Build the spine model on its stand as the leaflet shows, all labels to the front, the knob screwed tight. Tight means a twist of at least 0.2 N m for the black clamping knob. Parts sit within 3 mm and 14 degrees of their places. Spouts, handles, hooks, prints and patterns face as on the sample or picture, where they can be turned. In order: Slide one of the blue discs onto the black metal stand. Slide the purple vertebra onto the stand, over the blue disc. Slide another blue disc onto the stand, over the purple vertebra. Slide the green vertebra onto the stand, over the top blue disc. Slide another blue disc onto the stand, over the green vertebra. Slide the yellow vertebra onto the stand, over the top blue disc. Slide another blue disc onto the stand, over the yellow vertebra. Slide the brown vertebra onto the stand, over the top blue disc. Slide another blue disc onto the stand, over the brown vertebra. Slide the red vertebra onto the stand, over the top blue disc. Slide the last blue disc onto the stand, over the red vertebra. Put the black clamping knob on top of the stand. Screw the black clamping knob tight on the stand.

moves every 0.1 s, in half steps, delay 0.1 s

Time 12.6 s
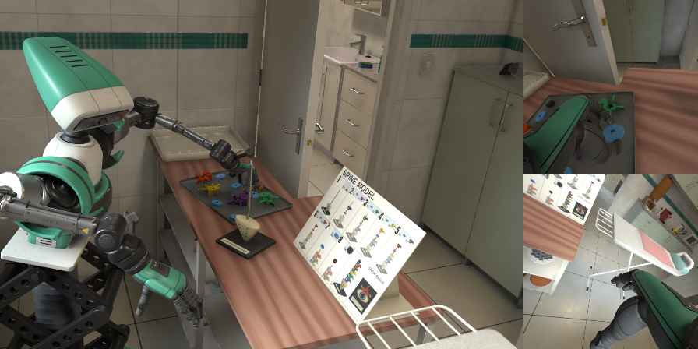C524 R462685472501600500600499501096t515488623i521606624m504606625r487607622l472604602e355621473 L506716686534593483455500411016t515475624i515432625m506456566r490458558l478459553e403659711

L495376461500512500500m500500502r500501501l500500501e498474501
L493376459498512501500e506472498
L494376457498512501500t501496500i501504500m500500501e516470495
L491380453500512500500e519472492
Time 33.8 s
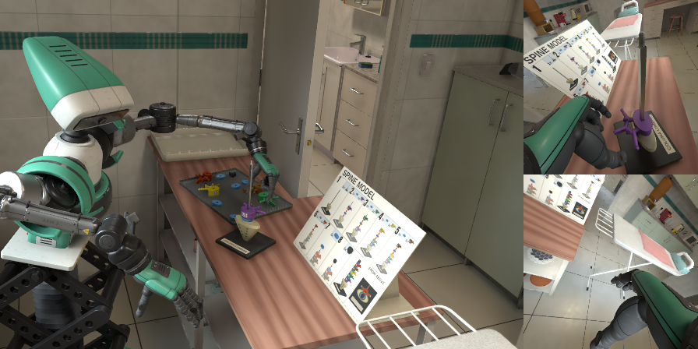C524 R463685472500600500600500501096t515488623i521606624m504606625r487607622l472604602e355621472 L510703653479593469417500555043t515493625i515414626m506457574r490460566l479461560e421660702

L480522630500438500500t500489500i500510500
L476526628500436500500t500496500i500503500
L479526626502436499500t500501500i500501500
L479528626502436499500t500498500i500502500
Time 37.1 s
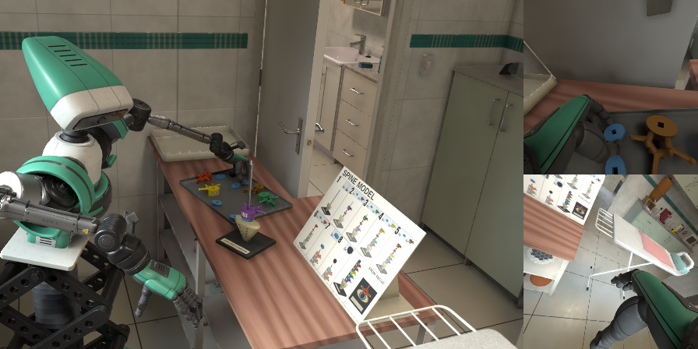C524 R462685472501600500600499501096t515488623i521606624m504606625r487607622l472604602e356621472 L499737748532593481450500413015t516475624i516433625m507457572r490460564l479461558e395663713

Lt500485496i501514496m500500497r500500497l501499498
Lt500487497i501512497l500500498
Lt500495499i501505499m500500501r500500499l500500499
L500504500t501500500i501500500r500500502l500500501
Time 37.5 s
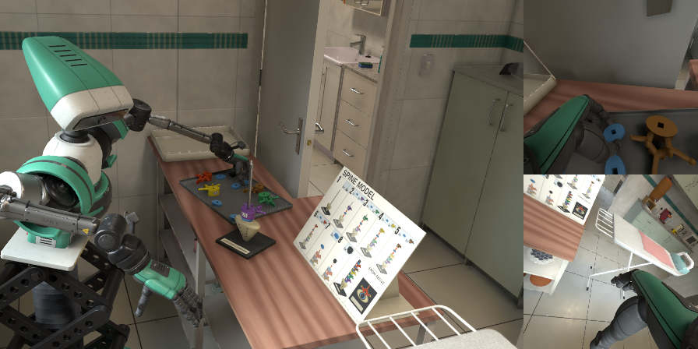C524 R463685472501600500600499501096t515488623i521606624m504606625r487607622l472604602e355621472 L500737748532593481450500413015t515474624i515433625m507457569r490460560l479460555e395663713

Lt500501500i500499500m500500502r500500502
Lt500502500i500498500
Lt500503500i500498500l500500501
Lt500505500i500495500
Lt500507500i500493500m500500502r500500502l500500501
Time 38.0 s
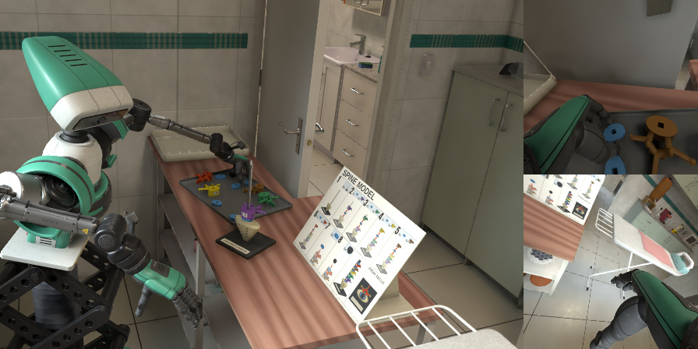C524 R462685472501600500600499501096t515488623i521606624m504606625r487607622l472604602e355621472 L500737748532593481450500413018t516476624i516431625m507457571r490460562l478460556e396663713

Lt499507501i499492501l501501502
Lt498507501i499493501m500500502r500500502
Li499494501r500500502l500500501
Li499495500l500500501
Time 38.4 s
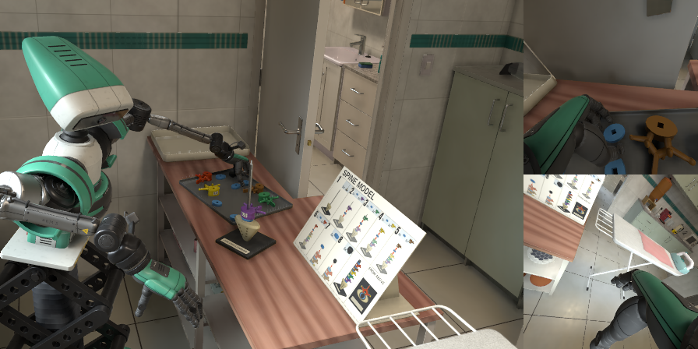C524 R462685472501600500600499501096t515488623i521606624m504606625r487607622l472604602e355621472 L500737748532593481450500413028t516484624i515424626m507457573r490460565l479461559e396663713

hold
Lm500500501
Lt499498500i500501500
Lt500491499i501509499m500500499r500499499l500500499
Lt500485498i501515498m500500497r500500497l500500497
Lt501483497i502516497l501500497
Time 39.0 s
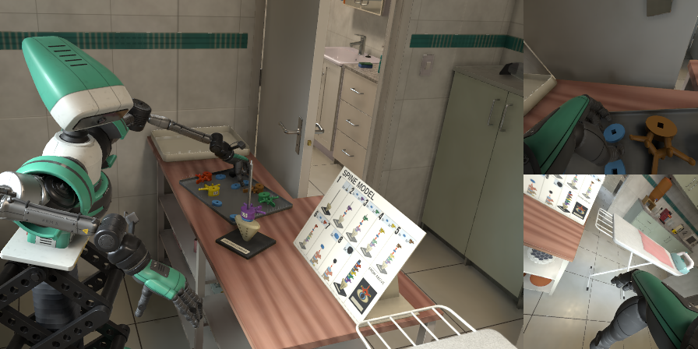C524 R462685472501600500600499501096t515488623i521606624m504606625r487607622l472604602e355621472 L500737748532593481450500413024t516481624i515427625m507457573r490460565l479461559e396663713

Lt499504501i500495501m499500502r500500502l500500502
Lt498509501i499491501m499500502r500500502l500500502
L500500500t498510501i499490501m500500502r500500502
Lt498509501i499493501l500500501
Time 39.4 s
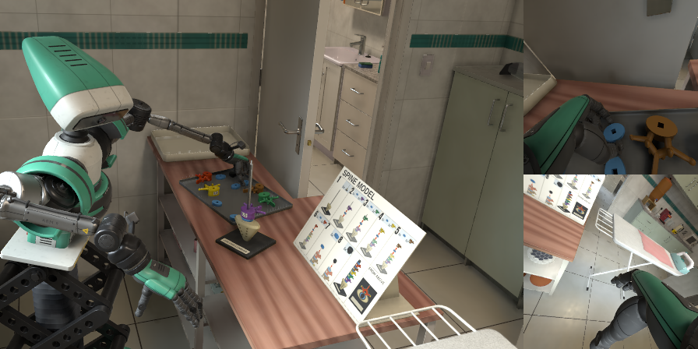C524 R462685472501600500600499501096t515488623i521606624m504606625r487607622l472604602e355621472 L500737748532593481450500413025t516480624i515425625m506457574r490460565l479461559e396663713

Lt498506500
hold
hold
hold
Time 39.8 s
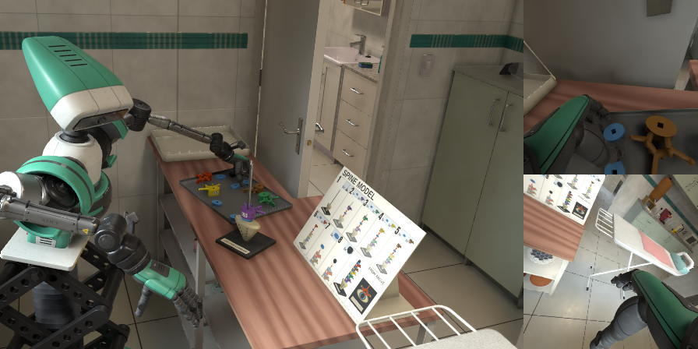C524 R462685472501600500600499501096t515488623i521606624m504606625r487607622l472604602e355621472 L500737748532593481450500413032t515486624i515422625m506457574r490460566l478461560e395663713

Lt500499500i500500499
L500504500i500501499
Lt500498500
Lt499497500i500502500
Lt499497500
Lt499496500
Lt500496500
Lt500495500
hold
hold
Lt499496500
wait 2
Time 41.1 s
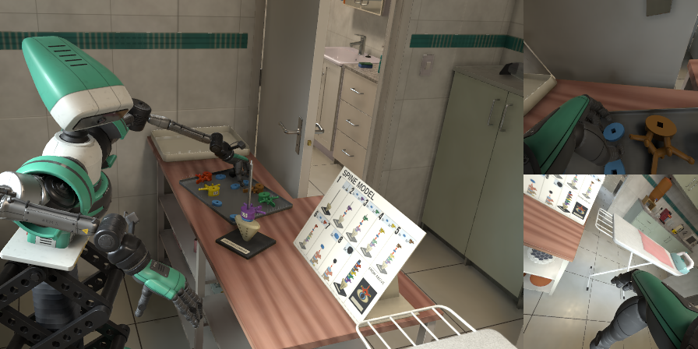C524 R462685472501600500600499501096t515488623i521606624m504606625r487607622l472604602e355621472 L500737748532593481450499413027t515482625i515424625m506457574r490460566l478461560e395663713

hold
hold
Lt499497499
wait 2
Lt499499500
Lt499500500
hold
Lt499501500
hold
L500504500t499502500
Li500500501
hold
Lt499503501
Lt500501500
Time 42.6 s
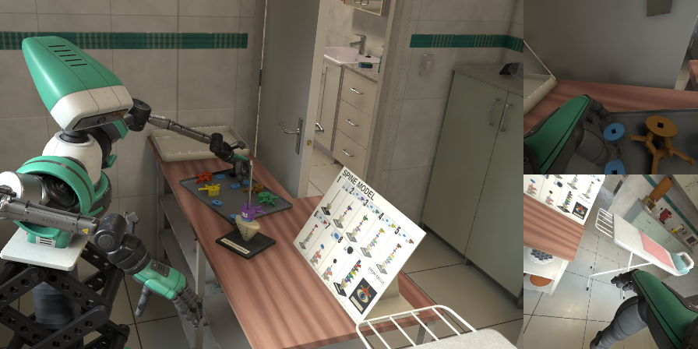C524 R462685472501600500600499501096t515488623i521606624m504606625r487607622l472604602e355621472 L500737748532593482450500413026t515482624i515425626m506457574r490460566l478461560e395663713

Lt500501500i500499500
hold
hold
L500504500
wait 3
Li499498499
Lt500502501
Lt501502501
Li501500500
hold
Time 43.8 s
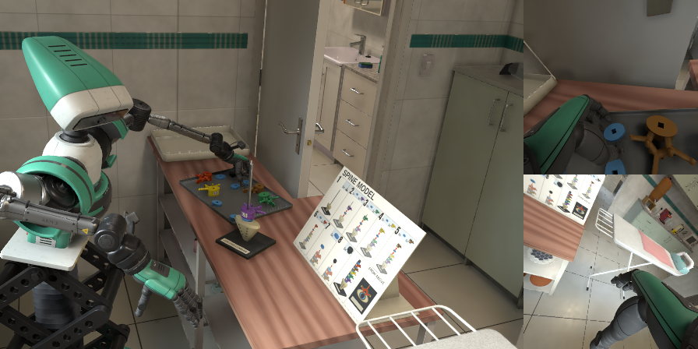C524 R462685472501600500600499501096t515488623i521606624m504606625r487607622l472604602e355621472 L499737748532593481450500413027t515482625i514423625m506457574r490460566l478461560e395663713

Lt500502500
Li500501500
hold
hold
Lt499502500
hold
hold
hold
hold
hold
hold
hold
Lt499501500
hold
hold
hold
Lt498501500
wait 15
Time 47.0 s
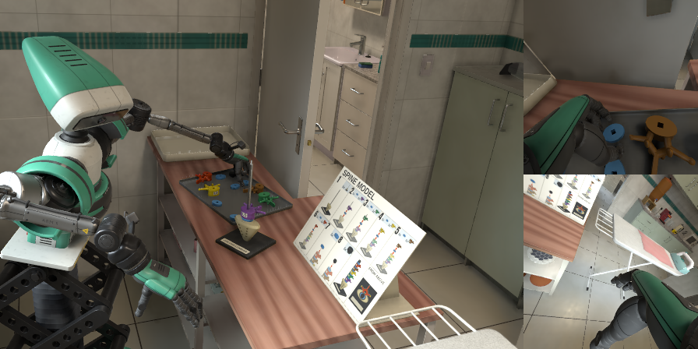C524 R462685472501600500600499501096t515488623i521606624m504606625r487607622l472604602e355621472 L500737748532593481450500413027t515482625i515424625m506457574r490460566l478461560e396663713

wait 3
Lt499502501
hold
hold
L500490500t499500500i500501501
L500478500
L501468502t500499499i500501500
L500470500
